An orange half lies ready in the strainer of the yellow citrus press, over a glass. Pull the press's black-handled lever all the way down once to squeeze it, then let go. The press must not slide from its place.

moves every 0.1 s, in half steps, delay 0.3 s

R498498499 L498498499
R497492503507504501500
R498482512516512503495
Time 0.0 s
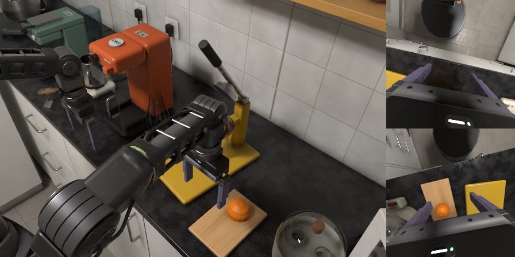C543 R510683386500600500430500572110e461608317 L421683437500600500430500572110e355598387

R499466520525520508500
R500452528535526511495
R499444533540530515500
R499438536540530518496
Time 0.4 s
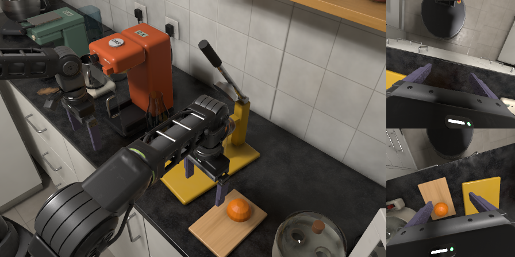C543 R510681388498600508435493576105e461608315 L421683437500600500430500572110e355598387

R500434537537530521500
R500430537533530526495
R499428536531530531500
R499426536531528534496
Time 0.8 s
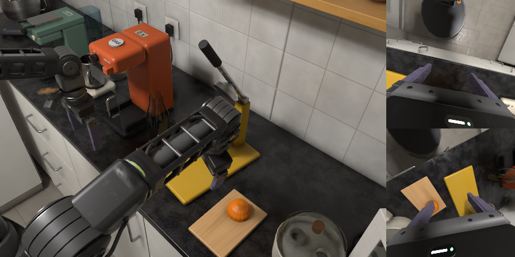C543 R511668395491593537456463582097e460606308 L421683437500600500430500572110e355598387

R497424534530526536500
R497424534529524537495
R500426534527522539500
R500426534526520540496
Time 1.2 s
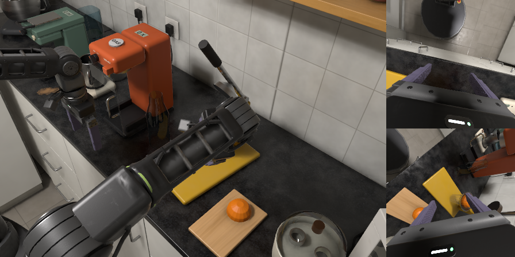C543 R511652404482578560486438577088e461606306 L421683437500600500430500572110e355598387

R500424534528518542500
R500424534526518543495
R500426534525516545500
R500426534525512545496
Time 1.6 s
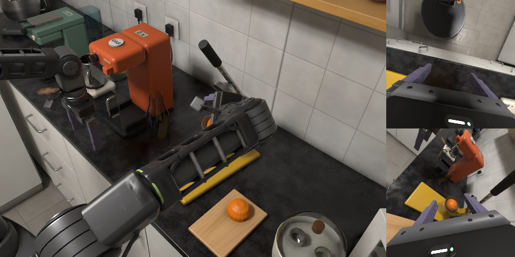C543 R511636411473557577519424563079e464608306 L421683437500600500430500572110e355598387

R501426533525510545500
R501426530524510546495
R501432527522508542500
R502444523519506537496
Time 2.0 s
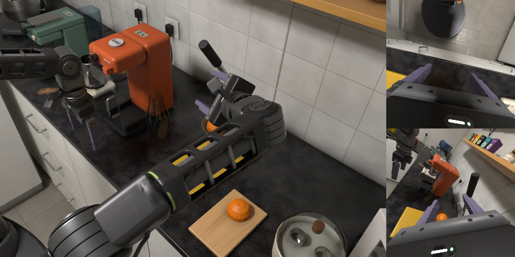C543 R512619419467532589550426545070e467610308 L421683437500600500430500572110e355598387

R501458517514506527500
R499468510510504519500
R498480506507502511500
R499492502503500505500
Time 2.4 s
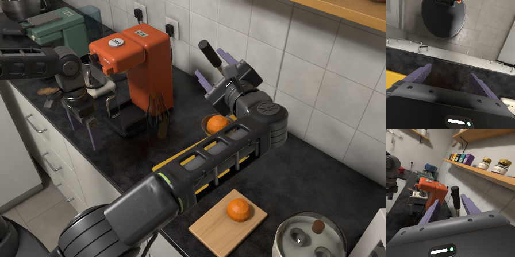C543 R513606424466508594573440532061e469612309 L421683437500600500430500572110e355598387

hold
hold
hold
hold
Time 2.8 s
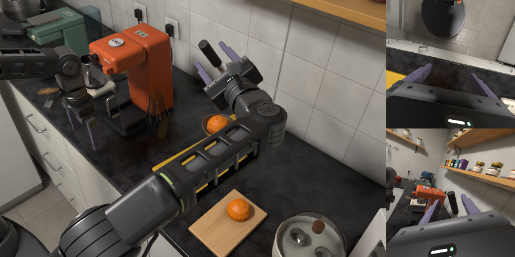C543 R513603425466502594578444529061e470612309 L421683437500600500430500572110e355598387

hold
R494498498
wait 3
R491498526500500500494
R482498553500500500486
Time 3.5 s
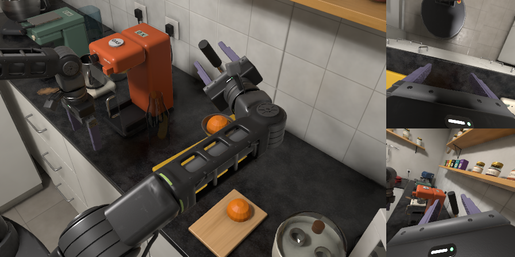C543 R513603425466502594578444529061e469612309 L421683437500600500430500572110e355598387

R477500562
R476500556500502500477
R481498541
R486496530501500498500
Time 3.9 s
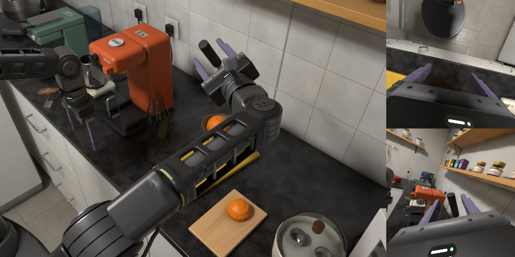C543 R511603431466502594578444529056e470613312 L421683437500600500430500572110e355598387

R493498515
hold
hold
R498498496500500500467
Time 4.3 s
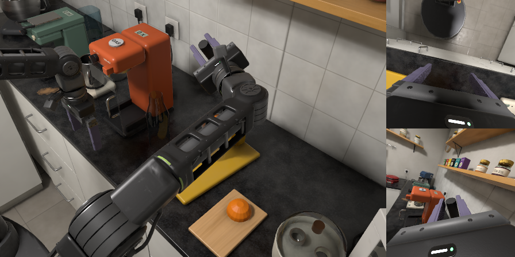C543 R507603441466502594578444529033e471615318 L421683437500600500430500572110e355598387

R500498497
hold
hold
hold
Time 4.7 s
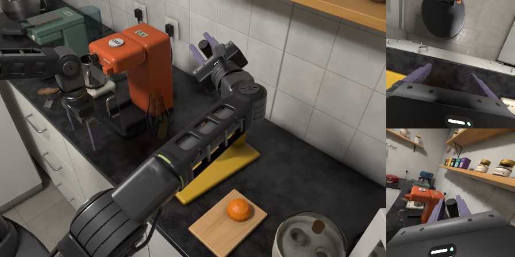C543 R507603442466502594578444529033e471615319 L421683437500600500430500572110e355598387

hold
hold
hold
R483510489505500494500
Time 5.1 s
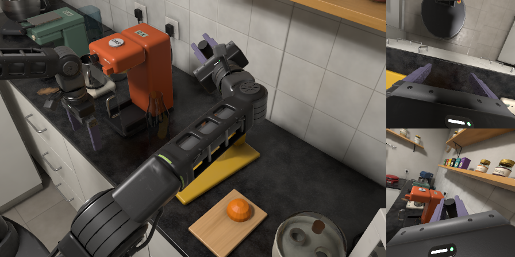C543 R507603442466502594578444529026e471615319 L421683437500600500430500572110e355598387

R468526476512500486500
R456542465517500477500
R450556460520500473500
R447564461520498470500
R450568463520498470500
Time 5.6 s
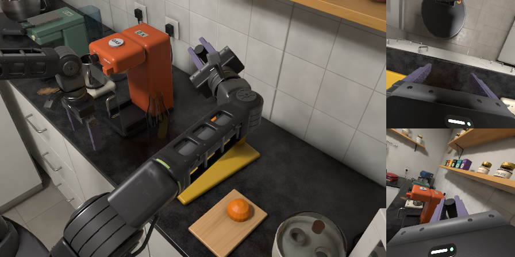C543 R504606439467499594575439526026e469613313 L421683437500600500430500572110e355598387

R455574467520498470500
R459576471519498469500
R464580475519498469500
R470582477520498470500
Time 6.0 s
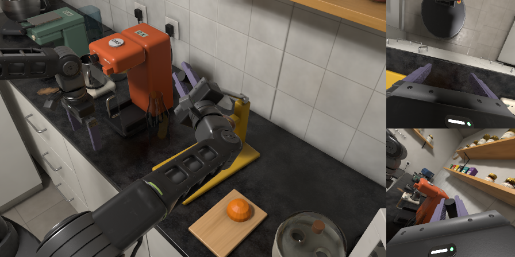C543 R494619431467489594560421512026e465608303 L421683437500600500430500572110e355598387

R474582481520498470500
R479582485519498471500
R485576490518498473500
R490568494517500477500e547542513
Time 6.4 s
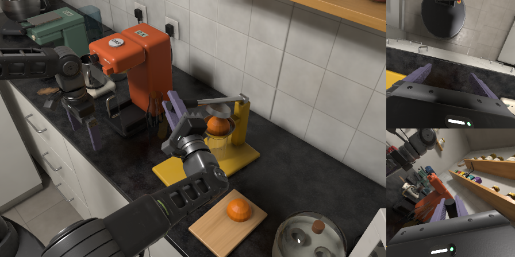C543 R486636425463482591541409498026e467610302 L421683437500600500430500572110e355598387

R493556496514500480500e547544503
R496548499511500483500e541542501
R497540500509500486500e534540500
R499538502509500486500e533540499
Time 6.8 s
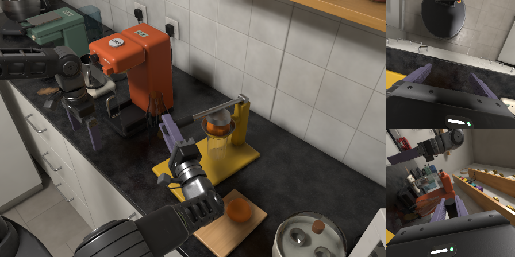C543 R483653423459476588523404484026e476618306 L421683437500600500430500572110e355598387

R500536500507500488500e528538498
R500536500506500490500e524534499
R500534500505500491500
hold
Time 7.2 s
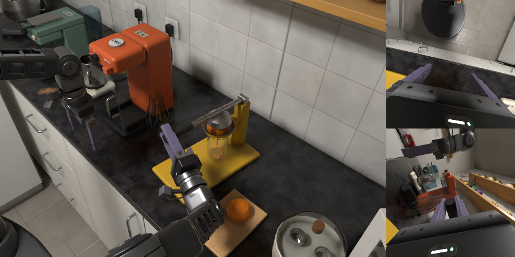C543 R483660422457473586515404478026e483625305 L421683437500600500430500572110e355597387

hold
hold
hold
hold
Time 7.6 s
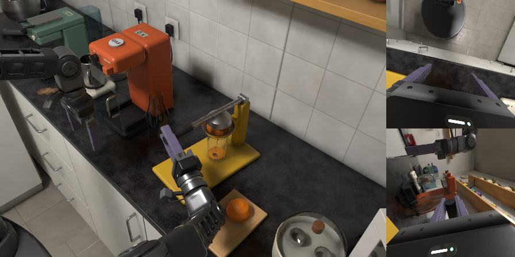C543 R483661422456472585513404475026e485627304 L421683436500600500430500572110e355598387

R500532500
R502534501504502493500e518526500
R502536501e521530497
R502538501502502491500e521530497
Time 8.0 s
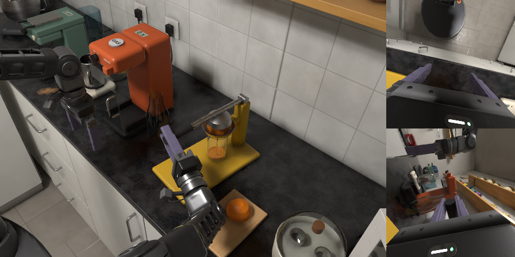C543 R483661422456472585512404475026e485627304 L421683436500600500430500572110e355598387

R502538501502500491500e518528497
R502538501e518528497
R502540501501502493500e518528497
Re518528497
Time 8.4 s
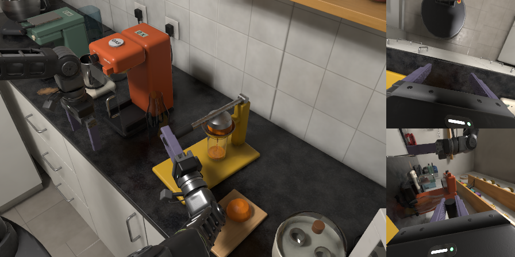C543 R483661422456472585511404474026e487630303 L421683436500600500430500572110e355598387

R502540501501502493500
hold
R502540501501502493500
R502542501
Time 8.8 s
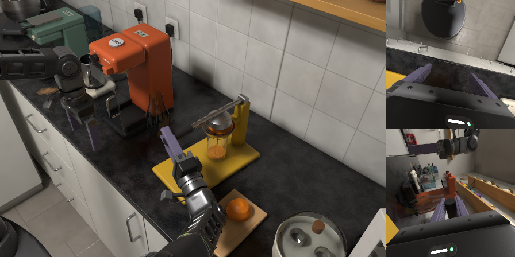C543 R483662422455471585510404473027e488632302 L421683436500600500430500572110e355597387

R502542501501502493500
hold
R502542501
hold
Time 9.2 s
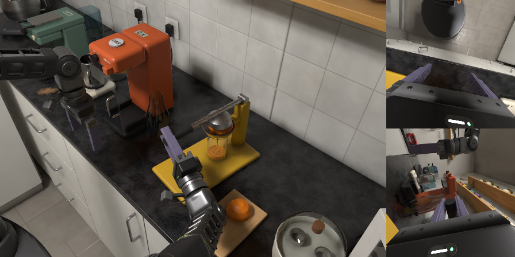C543 R483662422455471585510404472027e489632302 L421683436500600500430500572110e355597387

hold
R502544501
hold
hold
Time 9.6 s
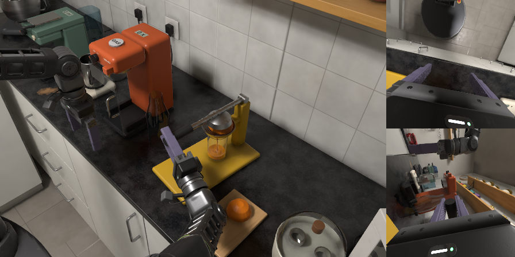C543 R483662422455471584509404472027e489633302 L421683436500600500430500572110e355597387

R502544501501502493500
hold
hold
hold
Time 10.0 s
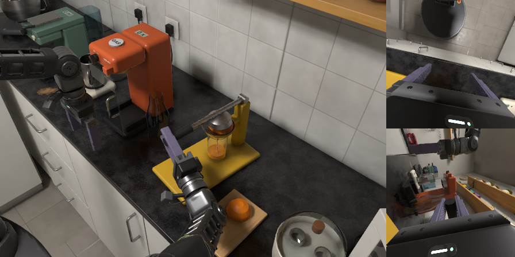C543 R483662422455471584509404472027e489633302 L421683436500600500430500572110e355597387

hold
hold
hold
hold
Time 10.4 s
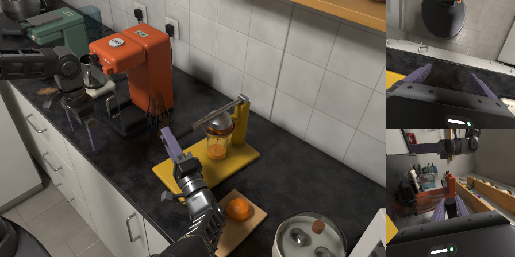C543 R483662422455470584509405471027e489633302 L421683436500600500430500572110e355597387

R502524501494502500523 L500502503
R500504500489502507500
R500490500487502510500
R499480502489502509500
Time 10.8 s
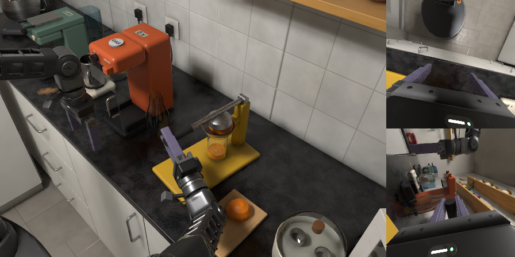C543 R483662422455470584509405471027e489633302 L421683436500600500430500572110e355597387

R499476502492502506500
R500476500495500506517
R500482497497500503500
R501494493499500502511
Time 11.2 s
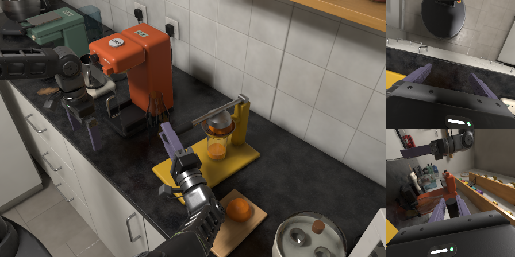C543 R483658423457474587517404480038e485627299 L421683437500600500430500572110e355598387

R508504478
R519508459499500502513
R527508439497500503500
R532506428497500503513e490496463
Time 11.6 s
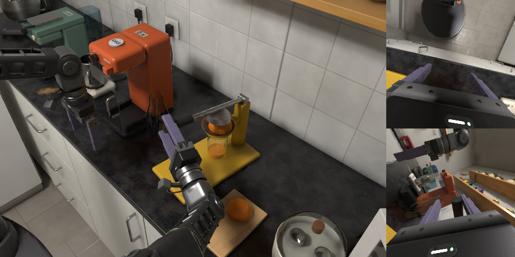C543 R483655422458476588520404483064e483624298 L421683437500600500430500572110e355598387

R531502429496500505500e493502455
R527496439496500505508e495504454
R519494456498498506500e497506463
R512494471498498506500e499506473
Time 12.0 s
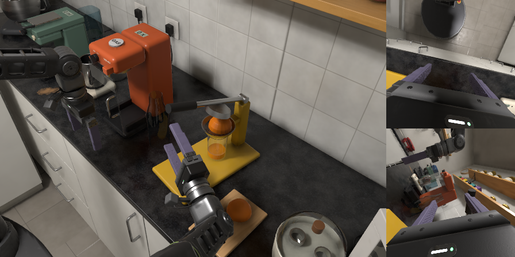C543 R489656411459477588522404485086e481623292 L421683437500600500430500572110e355598387

R504496485e500504484
R500498494
hold
hold
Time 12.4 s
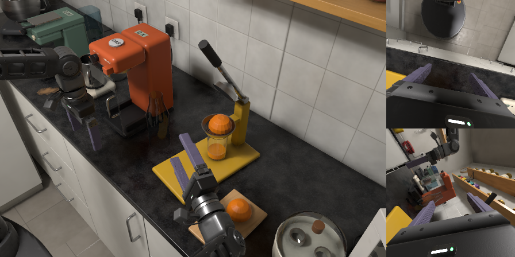C543 R494655400460478589526404488094e479623284 L421683437500600500430500572110e355598387

hold
hold
hold
hold
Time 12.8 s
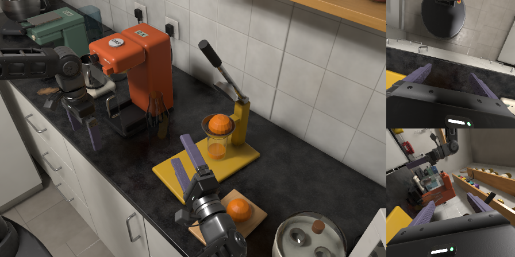C543 R494655400460477589526404488094e479623283 L421683437500600500430500572110e355598387

hold
hold
hold
hold
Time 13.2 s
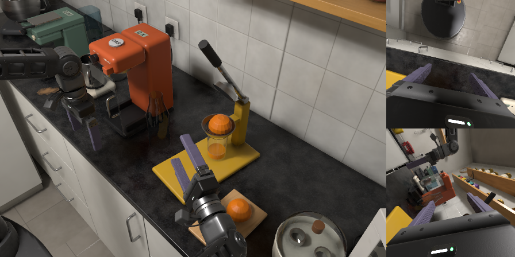C543 R494655400460477589526404487094e479623283 L421683437500600500430500572110e355598387

hold
hold
hold
hold
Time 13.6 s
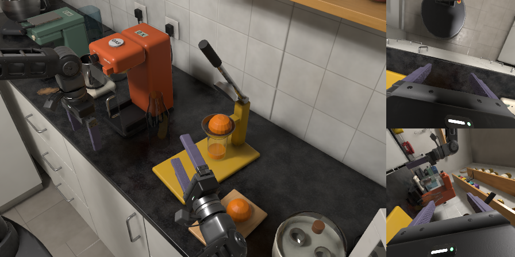C543 R494655400460477589526404487094e479623283 L421683437500600500430500572110e355598387

hold
hold
